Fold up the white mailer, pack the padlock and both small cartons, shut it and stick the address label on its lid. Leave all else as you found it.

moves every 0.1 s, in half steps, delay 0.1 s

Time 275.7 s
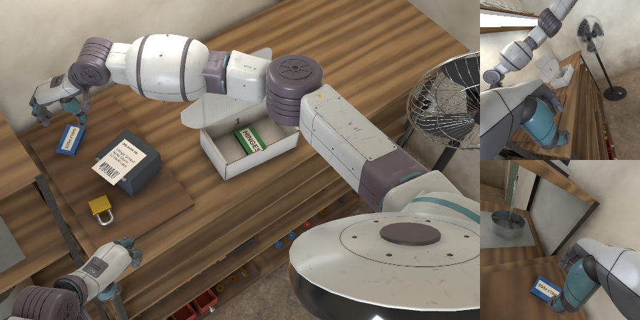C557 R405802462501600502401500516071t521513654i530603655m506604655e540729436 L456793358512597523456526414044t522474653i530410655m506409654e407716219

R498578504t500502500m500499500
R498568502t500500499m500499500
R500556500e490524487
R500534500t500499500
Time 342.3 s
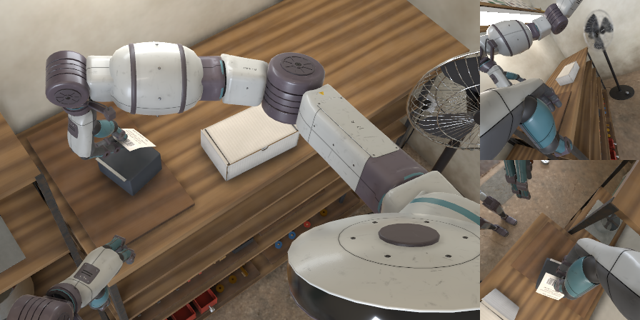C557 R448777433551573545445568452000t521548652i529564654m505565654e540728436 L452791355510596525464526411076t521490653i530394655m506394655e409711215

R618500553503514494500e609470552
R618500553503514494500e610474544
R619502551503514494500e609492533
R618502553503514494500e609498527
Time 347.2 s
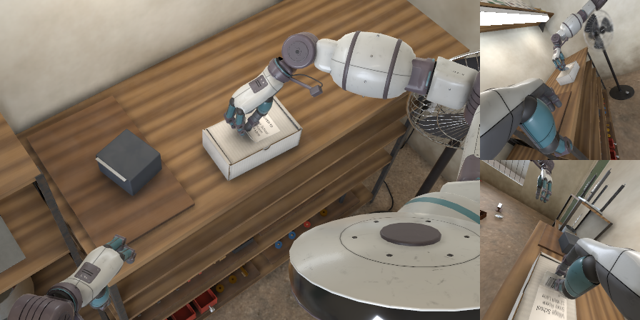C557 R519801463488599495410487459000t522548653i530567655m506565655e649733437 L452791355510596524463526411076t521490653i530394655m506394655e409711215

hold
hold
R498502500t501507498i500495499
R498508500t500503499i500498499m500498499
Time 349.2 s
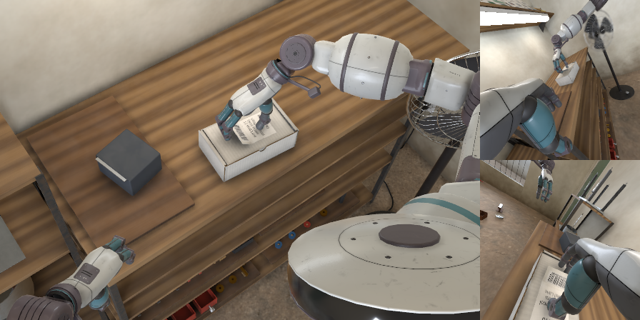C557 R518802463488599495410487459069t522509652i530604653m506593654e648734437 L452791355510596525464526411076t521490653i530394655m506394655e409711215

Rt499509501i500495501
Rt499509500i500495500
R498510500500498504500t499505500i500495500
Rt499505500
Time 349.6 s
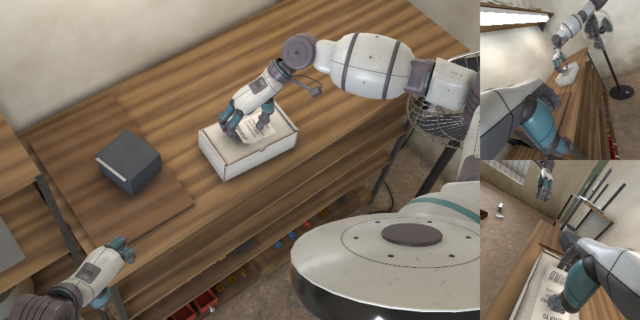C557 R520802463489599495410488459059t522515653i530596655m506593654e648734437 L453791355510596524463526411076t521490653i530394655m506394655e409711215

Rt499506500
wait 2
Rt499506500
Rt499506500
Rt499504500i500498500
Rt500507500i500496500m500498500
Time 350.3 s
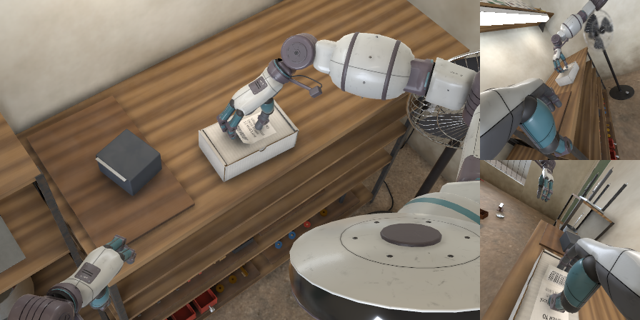C557 R519802463489599495410488458056t522517653i530594655m506593654e648734437 L452791355510596524464526411076t521490653i530394655m506394655e409711215

Rt500511499i500494499m500497499
Rt500511499
Rt500510499
R496508500t500505500m500498501
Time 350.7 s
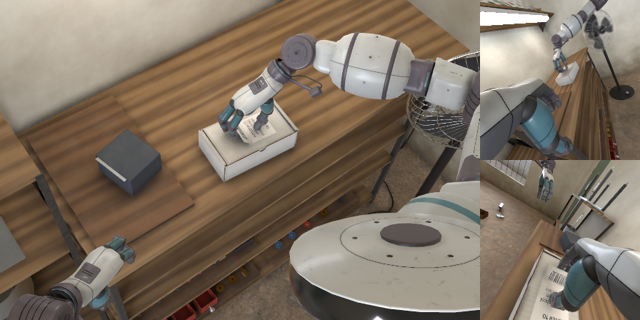C557 R519803463489599495410488458049t522521653i530588654m506591654e648734437 L452791355510596524464526411076t521490653i530394655m506394655e409711215

R496506500t500504500m500499501
Rt499502500i500501501
R496506498t499502500m500501500
R496504498t499502500i500502500
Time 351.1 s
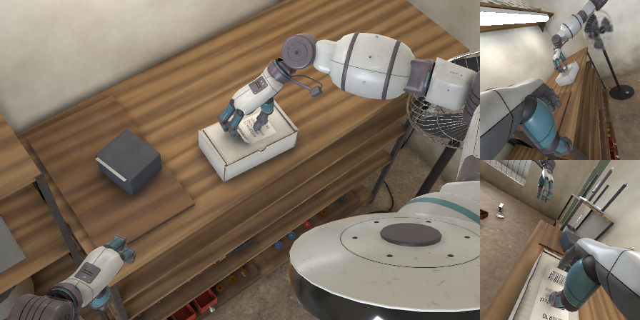C557 R519802464488599495410487458047t522521653i530588654m506590654e648734437 L452791355510596524464526411076t521490653i530394655m506394655e409711215

Rt499502500
R498502500t499502500i500501500
Rt499502500
hold
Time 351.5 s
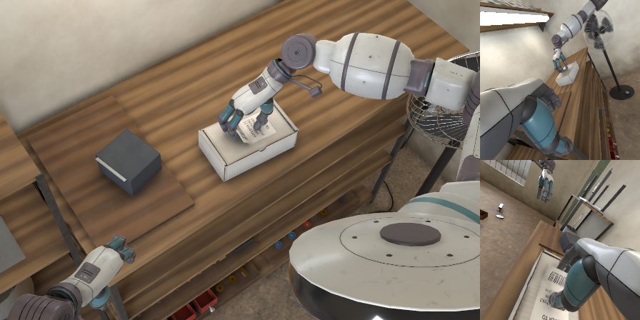C557 R519802463488599495410487458050t522520653i530589654m506591654e649734437 L452791355510596524464526411076t521490653i530394655m506394655e409711215

R498500500t499501500
hold
Rt500502500i500503500m500502500
Rt500502500m500503500
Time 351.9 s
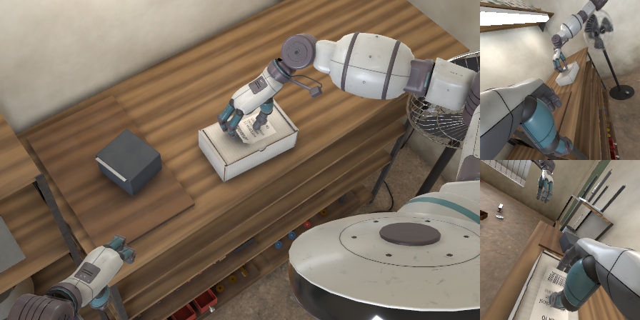C557 R519802463487599494410486458049t521520653i530590654m506591654e649734437 L452791355510596524464526411076t521490653i530394655m506394655e409711215

Rt500502500i500503500
hold
R502502500
hold
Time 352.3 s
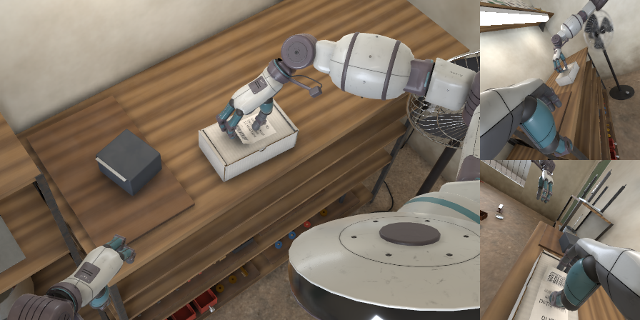C557 R519802463487599494410486458051t521522653i530593655m506593654e649734437 L452791355510596524464526411076t521490653i530394655m506394655e409711215

R502502500
hold
hold
R500494498
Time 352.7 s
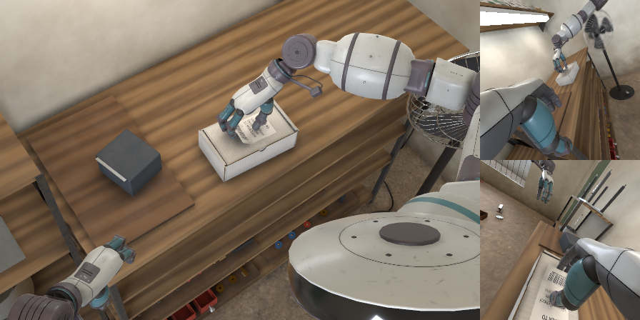C557 R519802463487599494410486458050t521523653i530593655m506593654e649734437 L452791355510596524464526411076t521490653i530394655m506394655e409711215

R496488498
R477488489498502504500
R456494481497502506500
R447500473
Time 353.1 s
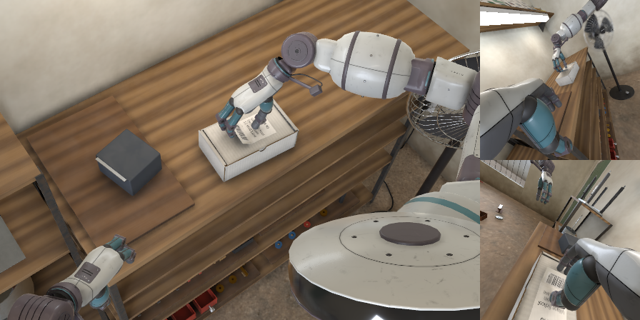C557 R518800463486599494410485459050t521523653i530593655m506593654e648734437 L452791356510596524463526411076t521490653i530394655m506394655e409711215

R449500474500500502500
R461502475
R472506480
R483510488e489502505
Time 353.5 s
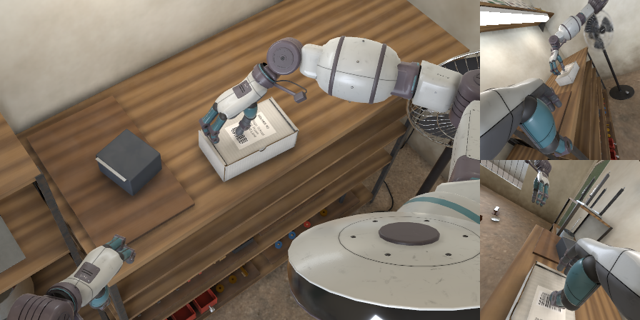C557 R507800457485599493410483459050t521523653i530593655m506594654e643738438 L452791356510596524464526411076t521490653i530394655m506394655e409711215

R491514493
R496512498
R500506500
R506506503
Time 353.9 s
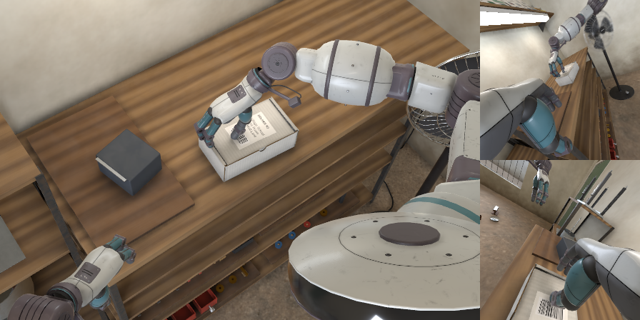C557 R505802455484599493410483459050t521523653i530593655m506594654e641738439 L452791355510596524463526411076t521490653i530394655m506394655e409711215

R509506507
R515506510
R521506513
R528506516t499496500
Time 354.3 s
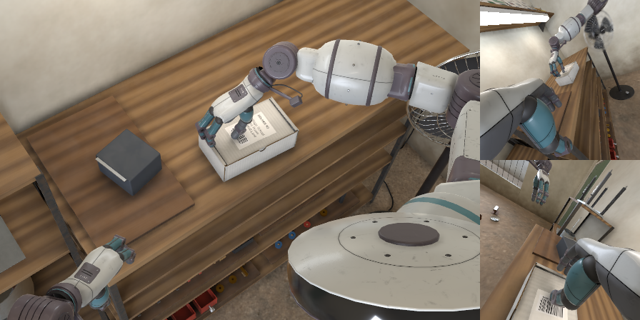C557 R506802456484599493410483459047t522526653i530593655m506594654e642738439 L452791355510596524464526411076t521490653i530394655m506394655e409711215

R532506520t499495500
R537504525t499494500
R541504527t499493501
R547504530
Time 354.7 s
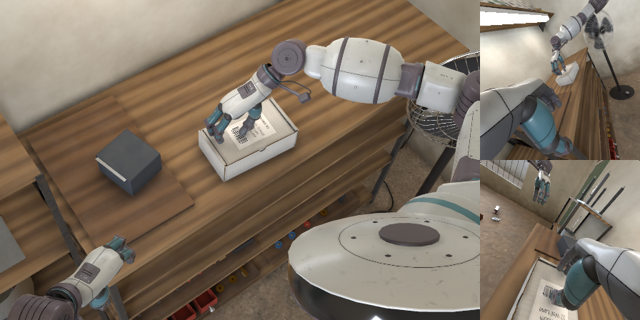C557 R512802460484599493410483459048t522525653i530593655m506594654e645737438 L452791355510596525464526411076t521490653i530394655m506394655e409711215

R552506533t499494501
R556506535
R556506535
R539506525t499494501
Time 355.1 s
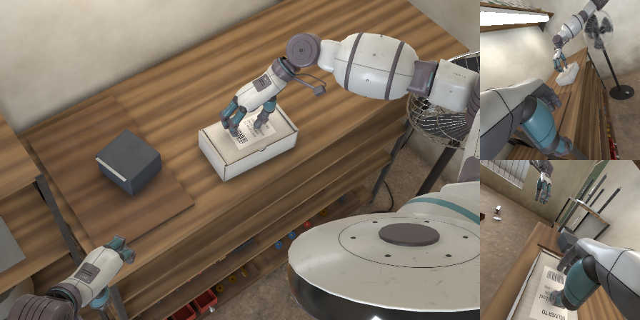C557 R522802466484599493410483459049t522524653i530593655m506594654e651734436 L452791355510596525464526411076t521490653i530394655m506394655e409711215

R517506512498500502500
Rt499494501e502494500
hold
Rt498493500
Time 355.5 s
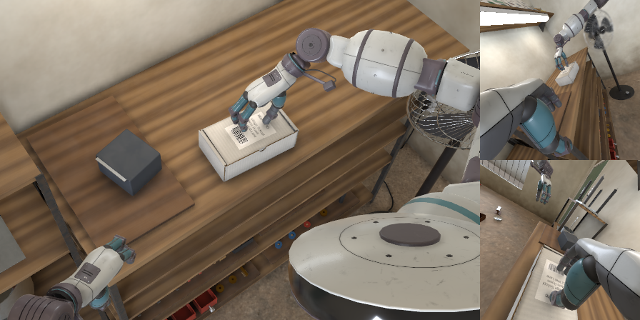C557 R526802469484598493410482460049t522524653i530593655m506593654e653733435 L452791355510596525464526411076t521490653i530394655m506394655e409711215

R504508498
R510508485
R516508472
R512506467500500500500
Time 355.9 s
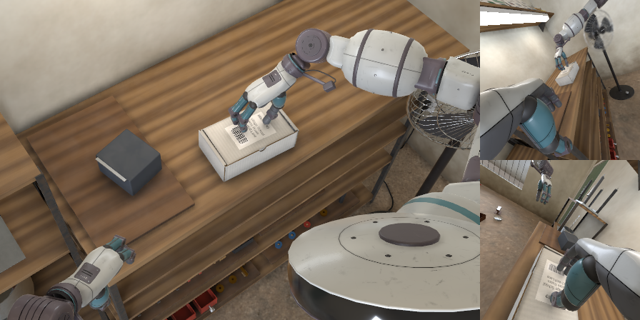C557 R526802468484598493410483459051t519522653i530593655m506594654e654732435 L452791355510596524464526411076t521490653i530394655m506394655e409711215

R502506468t503496501
R486504470t504498501
R473504471t505500501
R465502474t505503500
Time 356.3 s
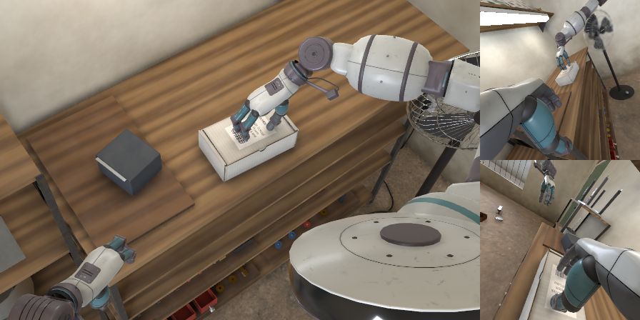C557 R527802462485599494410483459056t518517654i530593655m506593654e656730434 L452791355510596524463526411076t521490653i530394655m506394655e409711215

R465500476t504505500
R463500475t503506500
R464498478t501505500
R464498478
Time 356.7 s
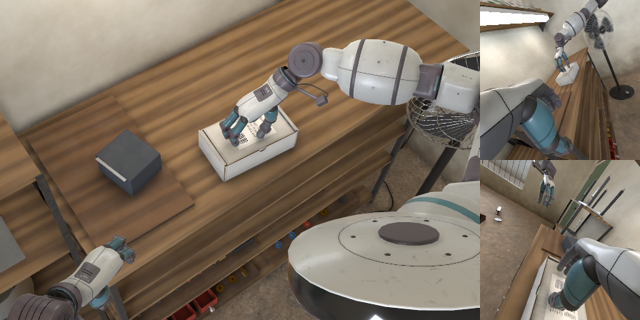C557 R521802457485599493410483459054t523519654i530593655m506593654e653733435 L452791355510596524464526411076t521490653i530394655m506394655e409711215

R464498480t499502499
R460500483t498500499
R457504493
R460504511
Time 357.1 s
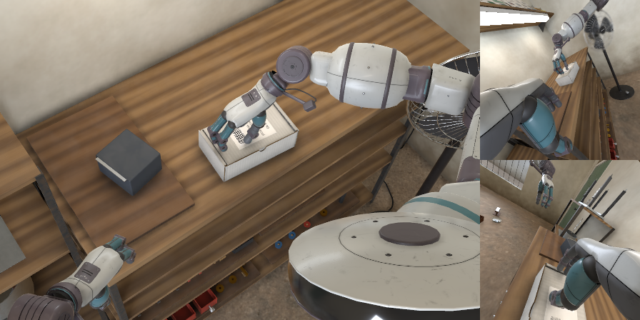C557 R512801452484598493410483460050t523523653i530593655m506593654e648736436 L452791355510596524463526411076t521490653i530394655m506394655e409711215

R468504528
R473504539
R477506540
R493506539
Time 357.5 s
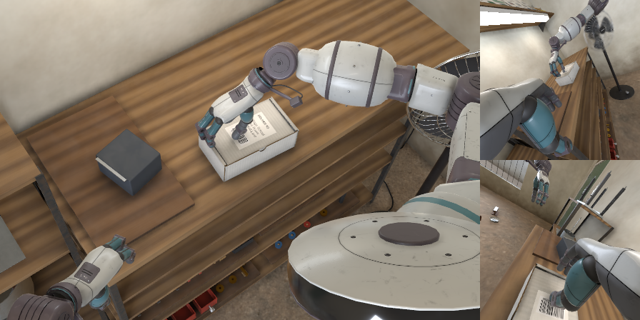C557 R505802457484598493410482459050t522523653i530593655m506593654e641740439 L452791355510596524463526411076t521490653i530394655m506394655e409711215

R511506540t498499501
R526508535t497498501
R535510530t496496501
R541512527t496494501
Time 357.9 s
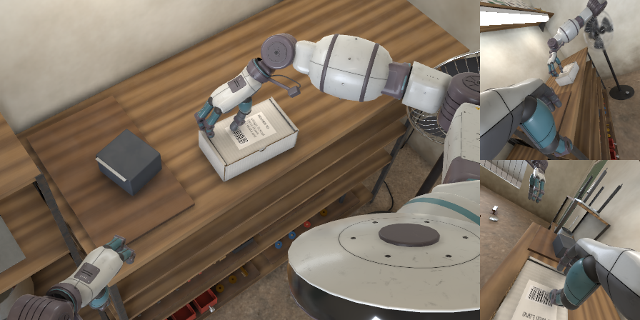C557 R506802464484598493410483460046t524527653i530593655m506594654e639741439 L452791355510596525464526411076t521490653i530394655m506394655e409711215

R543512527t496491501
R545512530t497489501
R547514530t498487501 L500500502
R549514530t498485501
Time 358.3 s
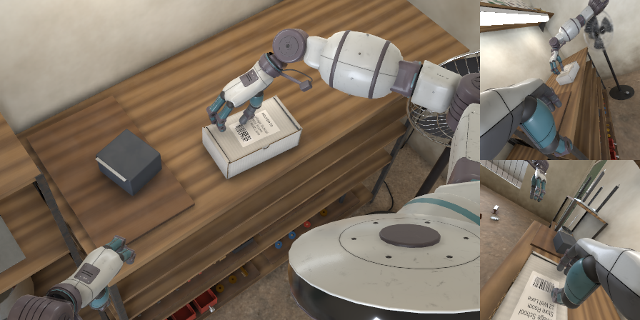C557 R513802469484598493410483460043t521530652i530593655m506594654e643739438 L452791355510596525464526411076t521490653i530394655m506394655e409711215

R549514528t498484501
R536514520t498482502
R519516510t499482501
Rt499481501
